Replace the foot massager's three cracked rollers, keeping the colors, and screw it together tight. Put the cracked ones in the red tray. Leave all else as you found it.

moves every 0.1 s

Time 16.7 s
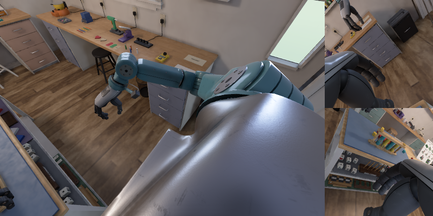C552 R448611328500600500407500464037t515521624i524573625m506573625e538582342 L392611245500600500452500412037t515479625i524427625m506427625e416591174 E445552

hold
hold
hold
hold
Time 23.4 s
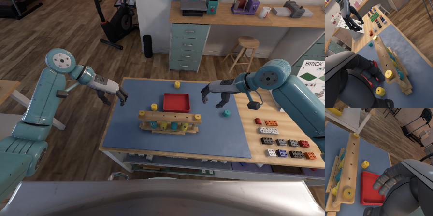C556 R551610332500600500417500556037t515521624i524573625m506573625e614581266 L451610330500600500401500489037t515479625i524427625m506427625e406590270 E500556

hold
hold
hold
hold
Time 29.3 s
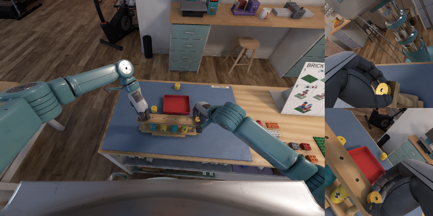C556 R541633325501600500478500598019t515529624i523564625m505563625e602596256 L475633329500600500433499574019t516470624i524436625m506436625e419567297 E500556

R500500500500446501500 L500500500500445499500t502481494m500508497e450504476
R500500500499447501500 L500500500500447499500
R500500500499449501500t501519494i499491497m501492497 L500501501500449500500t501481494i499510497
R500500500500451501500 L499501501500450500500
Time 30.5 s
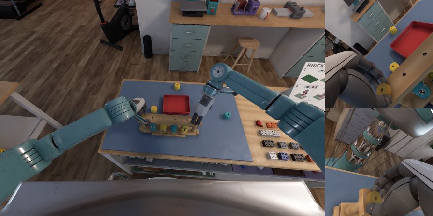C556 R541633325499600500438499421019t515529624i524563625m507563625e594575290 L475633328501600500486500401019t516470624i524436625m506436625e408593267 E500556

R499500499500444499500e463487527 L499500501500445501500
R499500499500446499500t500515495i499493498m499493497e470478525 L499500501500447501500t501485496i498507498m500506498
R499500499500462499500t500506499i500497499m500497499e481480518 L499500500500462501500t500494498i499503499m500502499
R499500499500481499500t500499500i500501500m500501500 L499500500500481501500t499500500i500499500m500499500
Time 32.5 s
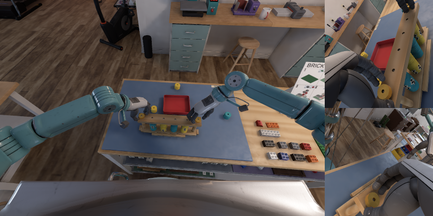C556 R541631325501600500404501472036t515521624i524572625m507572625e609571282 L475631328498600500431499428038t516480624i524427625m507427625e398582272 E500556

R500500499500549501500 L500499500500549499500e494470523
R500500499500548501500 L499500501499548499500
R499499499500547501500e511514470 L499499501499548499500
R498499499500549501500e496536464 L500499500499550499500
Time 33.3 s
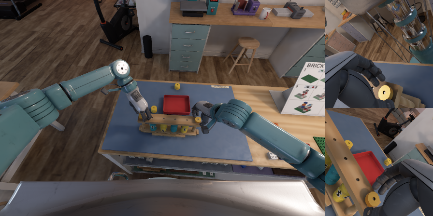C556 R541631324500600500466501594036t515521624i524572625m507573625e608590259 L475631328500600500424500565038t516480624i524427625m507427625e416570293 E500556

R500501500501561500500t500502500i500499500m500499500 L500500500500560500500e555484523
R500502499500561499500t500506500i500495500m500495500 L500500500500560501500t500494500i500506500m500506500
R500503499499560499500 L500502500501559501500t500492500i500508500m500508500
R499504498499543499500i500495500m500495500 L500503500500543501500t500495500i499502500m500502500
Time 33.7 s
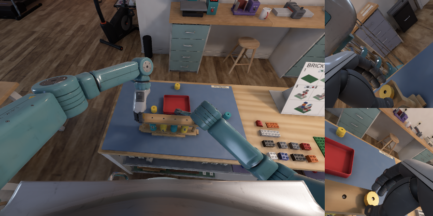C556 R541631325499600501551500586029t516525624i524569625m507569625e583604258 L475632328501600500501500600030t516476624i524431625m507431625e437565301 E500556

R498504498499519499500t500504500i500495500m500495500 L499504500500520501500t499502500i500501500m500501500
Rt499504500i500495500m500495500 Li500504500m500504500
L500502500t500494499i500504500m500504500
Rt500504499i499498499m500499499 Lt501485497i499507498m499506498
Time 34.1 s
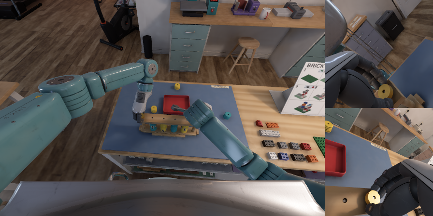C556 R541632324500600500565500576021t515528625i525565626m507564625e578605259 L475633328501600500519500598024t515475624i524436625m507435625e441565301 E500556

Rt501511497i498494498m500496498 L500500500501499500500t502479495i498508498m499508497
R500501500500483500500t502516494i498492497m499494497 L500500500501483500500i499507498
R500501500500460500500t502512496i499494498m500496498e546487494 L499500499500460500500t502483495i499508498e473505497
R500500500500445500500t502512496 L500500499500445500500t502483495i499509497m500505498
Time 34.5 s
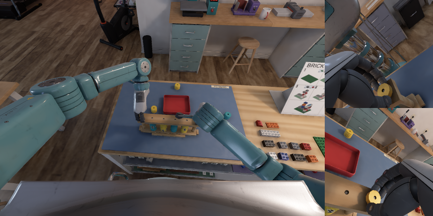C556 R541633324500600500542500591019t515530624i524565625m506563624e586603257 L475633328500600501492499600019t514471624i524437625m506438624e436566301 E500556

R500500500500441500500t502514496i499493498m500496498 L500500499500441500500t503482495
R499500500500441500500t501516495i499492498m500495498 L499500499499440499500e444512481
R499500499500441501500i499491498 L499500499499440499500i499508498
R499500499499443501500t502517495m500494498 L500500499500442499500
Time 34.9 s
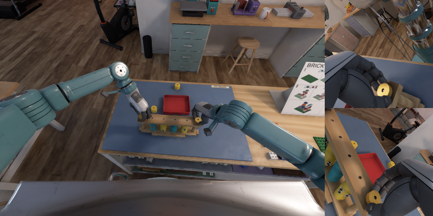C556 R541633324501600500449500586019t515530623i524565625m506563624e610589259 L475632328499600501414499550018t514471624i524437625m506438624e414570293 E500556

R499500499499445501500e526460524 L500501499500444499500
R498500499500448501500e517458532 L500501499500447499500
R499500500500451501500e507461535 L501501499500450499500e472507474
R500500500499453500500 L501501499500451499500e484522469
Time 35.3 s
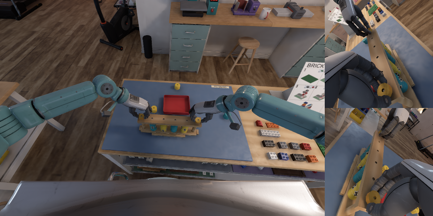C556 R541632325501600501404500529018t515530624i524565625m506563624e617572271 L475632328499600501402499478018t514471624i524437625m506438624e399573281 E500556

R500501499499451500500 L502500499500450499500e499541461
R500500499499447500500 L501500499500447499500e510545462
R500500499499444500500 L501501499500444499500t505482494
R500501499500442500500 L502501500501441500500
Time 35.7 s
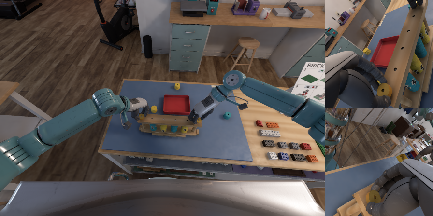C556 R541632325500600500411500454018t515531624i524565625m506563624e607571284 L475632328499600499445499416018t513471624i524437625m506438623e401588267 E500556

R500501499500441500500 L502500501501440500500
R501501499500441500500 L502500501501440500500
R501500499500441499500e457491528 L502500500501440500500
R501500499500442499500t502514496m499495499 L501500500501441500500t505485496i498507498m500505499e558515502
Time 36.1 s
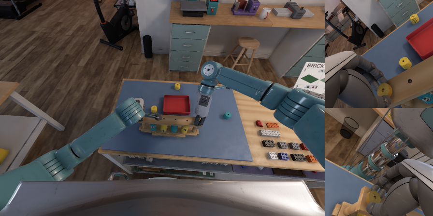C556 R541632324499600500477500403018t515530624i524565625m506563624e589569297 L475633328500600499528499404018t514471623i524437625m506438624e421601262 E500556

R501500499500458499500t501506498i499496499m500498499 L501500499501457500500t502494499i499503499m500502500
R501500499500478499500t500499500i500501500m500501500 L501500499500478501500t499501500i500501500m500500499
L501500499500491501500t499502500i501500500m500499500
R501500500500498500500t500499500i500502500m500502500 L501500500500497500500t499502500i500499500m500498500
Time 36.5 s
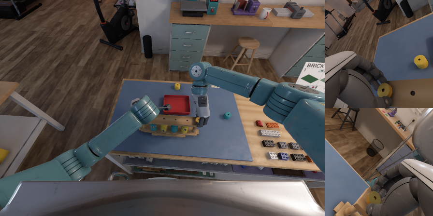C556 R541632324500600500507500400022t515528624i524566625m506564625e582567300 L475632328500600500556500417022t513473624i525435625m506436624e433603264 E500556

Rt500499500i500503500m500503500 Lt500502500i500498500m500498500
Rt501496500i500505500m500505500 Lt500504500i500495500m500496500
Rt501493500i500506500m500507500 Lt501506500i500492499m500492500
Rt501493500 Li499493500m500492501
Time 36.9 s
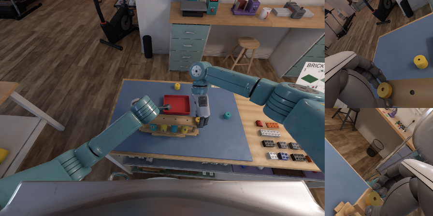C556 R541632324500600500508500400033t515523624i524571625m506570625e582567300 L475632328500600500556500417032t514477624i524429625m506431624e433603264 E500556

Rt500496500m500504501 Li499496500m500495501
R499500500500502500500 L500500500500502500500t501501501
R499498500500520500500 L500498500500520500500
R500496499500542500500e528503488 L500495500500542500500e454490501
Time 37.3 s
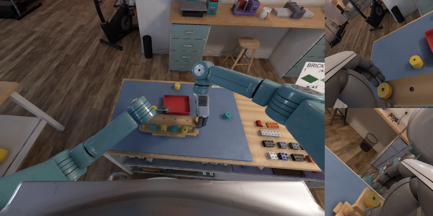C556 R541632324500600500496500400037t515520624i524573625m506573625e583568299 L475632328500600500547500412037t515479624i524427625m506427625e430603263 E500556

R501496499500556500500e540504480 L500495500500556500500e440482503
R501498500500559500500e544506473 L500498500500560500500e441475505
R501500500500559500500 L500500499500560500500
R500500500500559501500 L500499499500559499500
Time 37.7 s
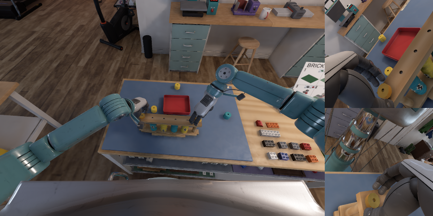C556 R541631324501600500424501435037t515520624i524573625m506573625e601570290 L475631328498600500465499406037t515479625i524427625m506427625e407593265 E500556

R500500500501557501500 L500499500499557499500
R501500500501554501500e534496467 L499499501499554499500
R500500500500552501500 L500499501499552499500
R499500499500550501500e519502471 L500499501500550499500
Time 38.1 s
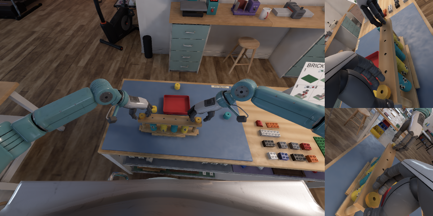C556 R542631324501600500402501519037t515520624i524573625m506573625e615569276 L475631328499600500405499468037t515479625i524427625m506427625e398580274 E500556

R498500499500550501500e508521467 L500499501500550499500
R499499499500551501500e494539463 L500499501499552499500
R500500500500554500500e484544466 L501499500499554499500
R501500501501557499500 L501499500500556499500
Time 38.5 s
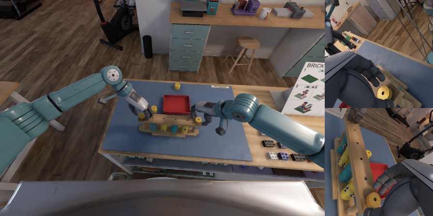C556 R541631324500600499442501581037t515520624i524573625m506573625e615582262 L475631328500600500409500542037t515479625i524427625m506427625e408576286 E500556

R501500501501559500500 L501500500500558500500
R501500501501560500500 L500500500500559501500e552481530
R501500500500560499500t500502500i500498500m500497500 L500500500500560501500t500496499i500502500m500502500
R500501500500560499500t500507500i500492500m500495500 L500501501501560501500t500493499i500507500m500507500
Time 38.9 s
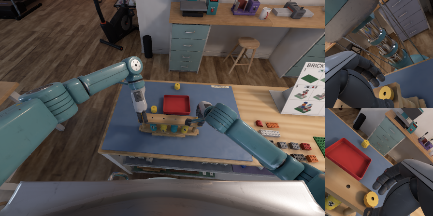C556 R542631324500600500525500597036t515521624i524572625m506572626e597598257 L476631328501600500473500596035t515478624i524428625m506428625e428569298 E500556

R499503499500557499500t500510500i500493500m500495500 L500503500500557500500t500494500i500510500m500510500e544485511
R498504498499538499500t500506501m500495500 L500504500500538501500t500501500i500504500m500505500
R498504498499516499500t500498500i500496500m500495500 L500504500i500505500m500504500
Rt500501499i500498499m500498499 L500503499501503501500t500496499i500500499m500500499e502498501
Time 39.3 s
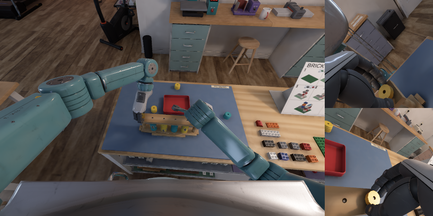C556 R542632324500600500565500576024t515526624i524565626m506565626e579605259 L476632328501600500517500598027t515477624i524435625m506436625e441565301 E500556

Rt501509497i499495498m500497498 L500502500t501488498i500504499m500503499e500497501
R499501500t502517496i499492498m500494497 Lt501481495i499506498m500506497
R499501500500497500500t502515496m500495498 L500500500500497500500t502481494i499507498m500507497
R500500501500478500500t502514496i499492498 L499500499500479500500t502482495i499508498m500507498
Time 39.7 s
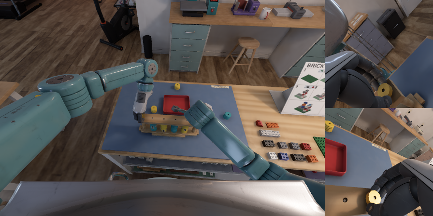C556 R541633324500600500561500579019t515530623i524565625m506563624e579605259 L476632328500600500513500599019t515472623i524437625m506438624e441564301 E500556

R500500500500456500500t502514496i498491497m500496498e550485494 L499500499500456500500
R500500500500444500500m500495498 L500500499500444500500
R500500499499441500500t502517495i499489497m500494498 L500500499500441500500t503482495
R499500499499441500500i499489497 L499501499500441500500
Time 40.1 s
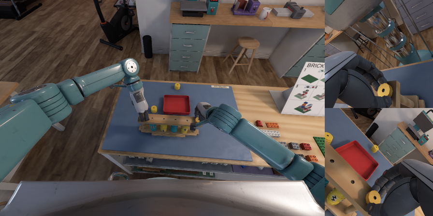C556 R542632324501600500496500600019t515530624i523564625m506562624e601596257 L476632328500600501448499585019t514472624i524437625m506439624e424569297 E500556

R499500499500441501500 L499501499500441500500
R500501499499443501500 L499501499500442499500
R499500499499446501500e524459525 L499501499500444499500
R499500500500448501500e516457533 L500501499500447499500
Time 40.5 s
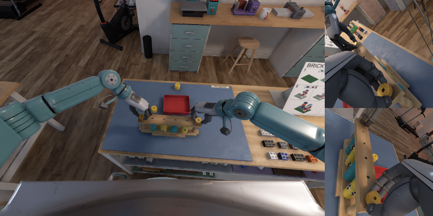C556 R541632324501600500424501565018t514529624i524564625m507562624e616579264 L476632328499600501402499519019t515472624i524437625m506439624e404574285 E500556

R500501500500451501500e505464535 L501501499500450499500e474510473
R501501500499453500500 L501501499500452499500e486522469
R501501500499452500500 L501501499500451499500
R500501499499449500500 L501501499500449499500e503528473
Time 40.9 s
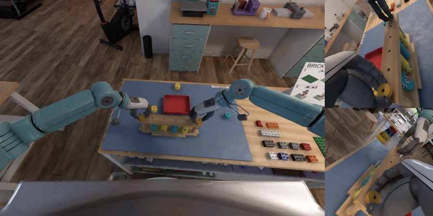C556 R542632325500600501400500491018t515530624i524564625m507563624e614570277 L476632328499600500418499442019t514472624i524437625m506438624e398580274 E500556

R500501499499445500500 L501501499500445500500
R501501499499442500500 L502501499501442500500
R501501499500441500500 L502500500501440500500
R501501499500441500500 L502500500501440499500
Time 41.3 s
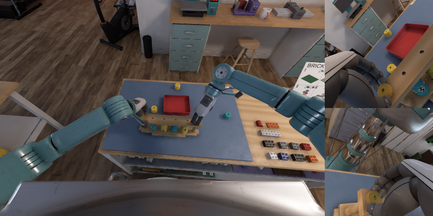C556 R542632324499600500432500427018t514530624i524564625m507563624e599570291 L476632328499600499477499403019t514472624i524437625m506438624e409594266 E500556

R501500499500442499500e458491528 L502500500501440500500t505482495
R501500499500444499500t503513496i499491497m499495498 L502500499501443500500t504486496i499506498m500505498
R501500499500460499500t501505499i500497499m500498499 L502500499501459500500t501495499i499502499m500502499
R501500499500480500500t501500500i500501500m500501500 L502500499500479500500t499501500i500499500m500499500
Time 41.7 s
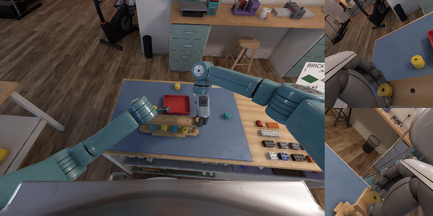C556 R542632324500600500503500400020t514529624i524564625m506563624e583567300 L476632328500600500552500415020t514472624i524436625m506437625e430602265 E500556

R501500499500493500500t500499500i500502500 L502500499500492500500t499502500
Rt500499500i500503500m500502500 Lt500502500i500499500m500499500
Rt500499500i500503500m500503500 Lt501503500i500498500m500499500
Rt501496500i500505500m500506500 Lt501505500i500495500m500494500
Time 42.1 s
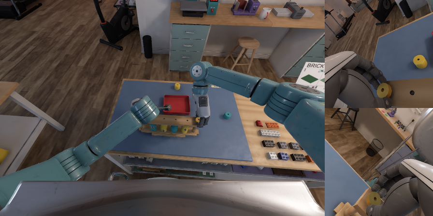C556 R542632324500600500507500400025t513526624i524567625m506566624e582567300 L476632328500600500556500417025t514475624i524434625m506435625e432602265 E500556

Rt502494500i500506500m500507501 Li500492500m500491500
Rt502493500m500506501 Li500494500m500491500
Rt501496500 Lt501502500m500495500
R500500500500503500500t500499500 L499499500500503500500m500499500e495498503
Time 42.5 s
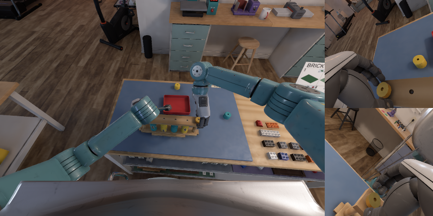C556 R542632324500600500506500400037t515520624i524573625m506572625e582567300 L476632328500600500555500417037t514479624i524427625m506426625e432603265 E500556

R500498500500522500500 L500497501500522500500m500501500e475494503
R500496500500544500500 L500495501500544500500
R500496499500556500500e540504479 L500496500500556500500
R500498499500559500500 L500498499500559500500
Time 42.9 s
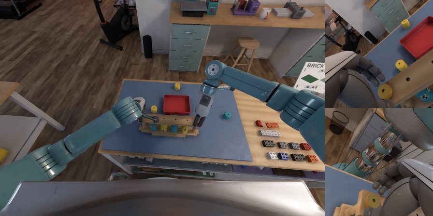C556 R542631324500600500455500411037t515520624i524573625m506572625e593569295 L476631328499600500506500400037t515479624i524427625m506427625e417598265 E500556

R501500500500559500500 L500500499500560500500
R501500500500559501500 L500499500500560499500
R500500500500557501500 L499499500500557499500
R500500500501554501500e533495468 L499499501500553499500
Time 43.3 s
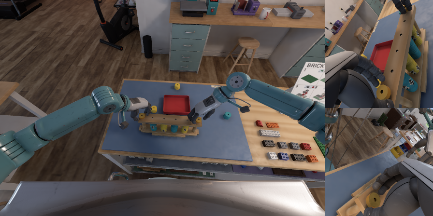C556 R542631324501600500401501485037t515521624i524573625m506572625e610570281 L476631327498600500422499437037t515479624i524427625m506427625e399585270 E500556

R500500500501551501500 L499499501499551499500e494469527
R499500499500549501500e518503471 L499499502499550499500
R498500499500549501500e506523467 L500499502500550499500
R499500499500551501500e493541462 L501499501500552499500
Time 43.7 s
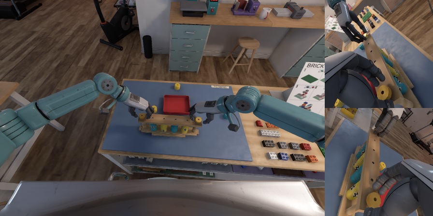C556 R541631324500600500416500554037t515521624i524573625m506572625e618573269 L476631328499600501400499506037t515479624i524427625m506427625e401576281 E500556

R500500500500554500500 L501499500500554500500
R501500501500557500500e474543476 L500499501500556500500
R501499502501559500500 L500500500499558500500
R501500501501560499500 L500500500499559500500e553483528
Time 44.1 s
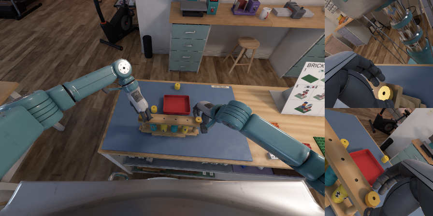C556 R542631324499600500472500596037t515521624i524573625m506572625e608590258 L476631328501600500429500570037t515479624i524427625m506427625e418572293 E500556

R500500500500560499500t500502500i500498500m500498500 L501500500500560500500t500499501i500501501m500502501
R499502499500560499500t500508500i500492500m500495500 L500501501501560501500t500493501i500507501m500508501
R499504499500556499500t500510500i500490500e438522509 L500502501501555501500t500498500i500502500m500502500
R499504498499536499500t500504500i500495500m500495500 L499503501501535501500t501493499i499504499m500504499
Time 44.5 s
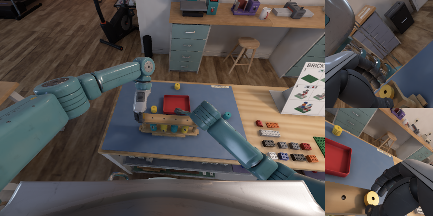C556 R542631324499600501560500580024t515527624i524565625m506568625e583604258 L476631328502600500512500599030t515477625i524431626m506431625e438566301 E500556

R499503498499514499500i499496500m500495500 L500504500500514501500t501487497i499505499m500505498
R499503499t500497500i499500500m500495500 Lt501480495i499509498m500509497
Rt501506499i499497499m500499499
Rt502514497i499494498m500497498 Lt501483495i499509498m499506498
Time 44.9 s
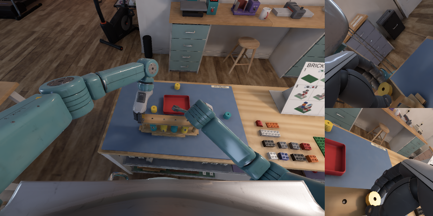C556 R542632324500600500565500576022t514526624i523564625m506564625e579605259 L476632328501600499518500598020t515470623i524434625m507436624e441565301 E500556

R499500500500496500500t502516496i499493498m500497498 L499501500501496501500m499507498
R500499501500476500500t502512497i500495499m500498499 L499501499501476501500
R500499501500454500500t502512497i499494498m500498499 L499502499500454500500t503483495m500506498e467508494
R500499500500444500500t502513497i499493498 L499502499500443499500
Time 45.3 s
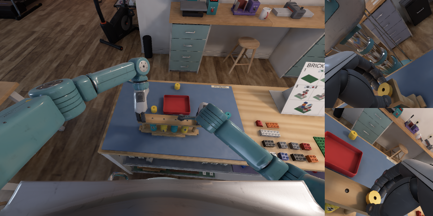C556 R542633324501600500526500597020t515529624i524564625m506563624e589602257 L476632328500600501474499597020t514471624i523435625m506437624e434567300 E500556

R500500499500441500500t501515496i499491498m500497499e562465498 L500501499500441500500
R500500499500441500500t501516495i499490497m500496498 L500501499500441500500
R500500499499441501500t501517495 L500502499499441499500
R500500499499443501500t502518494i498488496m499494498 L500502499500442499500e450510471
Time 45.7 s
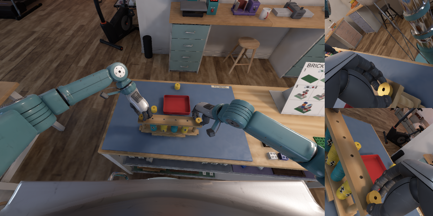C556 R542633324501600500444501583019t514530624i524564625m507563623e612586260 L476632328499600501411499545019t515471624i523435625m506437624e413573291 E500556

R500500500499446501500t503518495e523460525 L500502499500444499500
R500499500499449501500e514458533 L501502499500448499500
R501499500500452501500e504465534 L502501499500451499500e478514471
R501500500500453501500 L502501499500452499500m500504499e487523469
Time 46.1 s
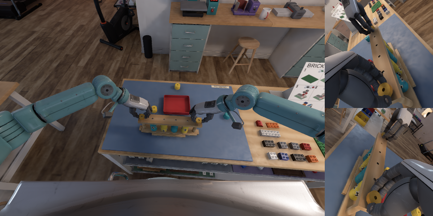C556 R542632324501600501403500524018t514530624i524564625m506563624e618570272 L476632328499600500404499473019t515471624i523436625m506437623e399576279 E500556

R501500500499451500500 L502502498500450499500
R501500499499449500500 L502502499500448499500
R501500500500446500500 L503501499501445499500t504482494
R501500499500443500500 L503501500501442499500
